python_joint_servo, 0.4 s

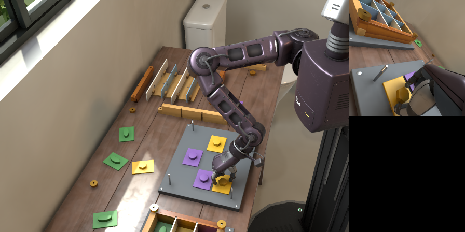R joints 93 5 -135 127 34 -81 141, 368 16 35, 1 1 -100, 100 1 1, 25, tips 13 14 104, 12 65 106, 5 37 57, -8 35 49, -18 33 45. Torso joints 690. Base. Camera 615 807 1076, -10 -74 -67, -98 20 -7
arm.servo_j([1.629, 0.087, -2.354, 2.220, 0.587, -1.410, 2.469])
arm.gripper.move(0.025)
arm.move_thumb(0.013, 0.014, 0.104)
arm.move_index(0.012, 0.065, 0.106)
arm.move_middle(0.005, 0.037, 0.057)
arm.move_ring(-0.008, 0.035, 0.049)
arm.move_little(-0.018, 0.033, 0.045)
torso.move(0.690)
base.move(0.000, 0.000, 0.000)

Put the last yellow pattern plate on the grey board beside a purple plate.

arm.servo_j([1.651, 0.100, -2.343, 2.237, 0.601, -1.407, 2.461])
arm.gripper.move(0.026)
arm.move_thumb(0.013, 0.013, 0.104)
arm.move_index(0.012, 0.066, 0.106)
arm.move_middle(0.005, 0.037, 0.062)
arm.move_ring(-0.008, 0.034, 0.052)
arm.move_little(-0.017, 0.033, 0.047)
